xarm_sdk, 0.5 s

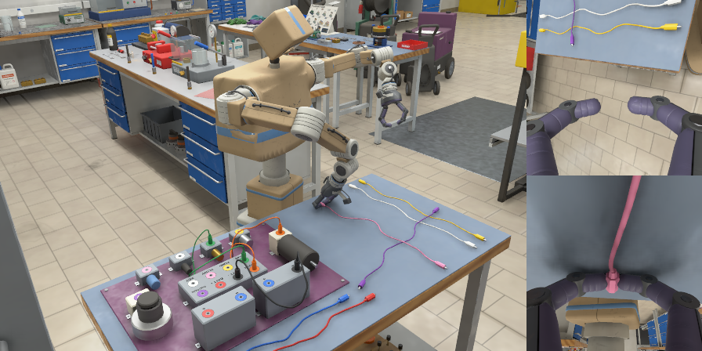R 267 -82 -6, -48 13 -87, -26 -96 0, 8, tips 0 -14 129, 0 10 130. L 388 315 205, 37 -46 -81, -88 9 -46, 26, tips 0 22 130, 0 -21 130. Base. Camera 1020 -1478 906, -53 73 -44, 82 57 -4
right.set_servo_cartesian([266.9, -81.8, -6.2, 180.0, 30.0, -15.3])
right.set_gripper_position(53)
right.move_thumb(0.0, -14.2, 128.8)
right.move_index(0.0, 10.3, 129.5)
left.set_servo_cartesian([388.0, 315.0, 205.2, -150.2, -21.8, -107.7])
left.set_gripper_position(177)
left.move_thumb(0.0, 21.5, 130.3)
left.move_index(0.0, -21.3, 130.2)
base.move(0.0, 0.0, 0.0)

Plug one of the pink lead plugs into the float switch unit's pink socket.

right.set_servo_cartesian([284.7, -80.7, 28.1, 182.6, 28.6, -11.1])
right.set_gripper_position(0)
right.move_thumb(0.0, -1.3, 121.7)
right.move_index(0.0, -9.8, 116.8)
left.set_servo_cartesian([384.7, 293.0, 195.0, -150.3, -24.2, -107.7])
left.set_gripper_position(175)
left.move_thumb(0.0, 22.2, 129.8)
left.move_index(0.0, -21.1, 130.2)
